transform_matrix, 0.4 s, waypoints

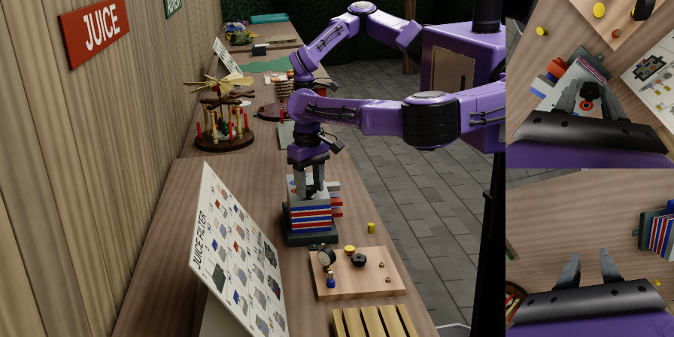R 425 -297 1032, 1 0 -100, 14 99 0, 38. L 499 36 997, 0 0 -100, 91 42 0, 45. Base. Camera 754 1128 1548, -10 -91 -40, -99 14 -8
right matrix: -0.991 0.135 0.010 0.425 0.135 0.991 0.002 -0.297 -0.010 0.004 -1.000 1.032; gripper: 0.038
left matrix: -0.417 0.909 0.002 0.499 0.909 0.417 -0.003 0.036 -0.003 0.001 -1.000 0.997; gripper: 0.045
base: 0.000 0.000 0.000

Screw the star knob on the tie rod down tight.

right matrix: -0.992 0.128 0.003 0.426 0.128 0.992 0.000 -0.298 -0.003 0.000 -1.000 1.031
left matrix: -0.476 0.880 0.003 0.499 0.880 0.476 -0.003 0.036 -0.004 0.001 -1.000 0.997; gripper: 0.009
base: 0.000 0.000 0.001
